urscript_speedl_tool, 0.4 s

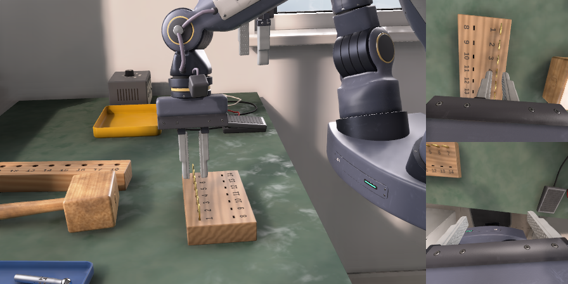R 75 176 1063, 0 100 0, -24 0 97, 110. L -39 322 811, 1 99 -15, -100 0 -9, 18. Camera 1200, -1 32 95, 100 3 0

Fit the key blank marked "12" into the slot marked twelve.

speedl(in_tool([0.000, 0.000, 0.000, 0.00, 0.00, 0.00]), a=5) # right
rq_move(0) # right
speedl(in_tool([-0.006, -0.001, 0.048, 0.00, 0.00, 0.00]), a=5) # left
rq_move(213) # left
